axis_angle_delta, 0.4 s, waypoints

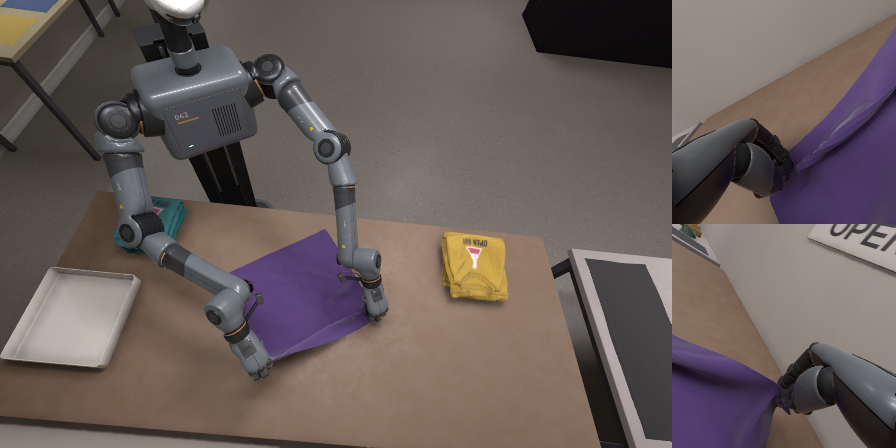R 767 -144 116, 23 2 -97, 97 8 23, 0, tips 16 43 124, 24 53 126, 6 50 126, -13 48 121. L 772 216 15, 2 -2 -100, -100 9 -2, 0, tips 17 -48 119, 24 -56 123, 6 -54 123, -13 -53 121. Base. Camera 908 -82 1085, -39 30 -87, 50 86 7

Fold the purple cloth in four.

right position: 0.1 0.0 0.0; thumb: 0.4 3.1 -1.5; index: -0.2 -1.9 -0.9; middle: 0.0 -1.1 -0.6; ring: -0.1 0.0 0.0
left position: -0.2 0.0 -0.2; rotation: 0.02 -1.00 -0.01 4.0; thumb: 0.1 0.3 0.1; index: 0.0 0.2 0.0; middle: 0.0 -0.2 0.1; ring: 0.0 -0.4 0.0
base: 0.0 0.0 0.0
